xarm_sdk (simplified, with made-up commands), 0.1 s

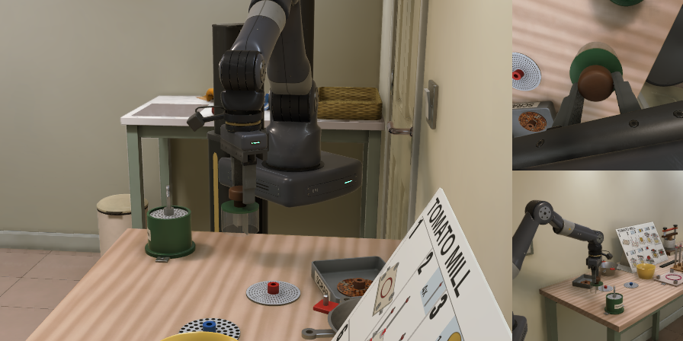R 377 -426 122, 0 0 -100, -96 29 0, 39. Camera 1267 -1150 477, -74 62 -26, 65 76 0
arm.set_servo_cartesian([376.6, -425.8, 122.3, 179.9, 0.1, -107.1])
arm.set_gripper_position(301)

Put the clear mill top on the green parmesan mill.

arm.set_servo_cartesian([373.0, -428.1, 173.8, 179.8, 0.2, -107.1])
arm.set_gripper_position(2)
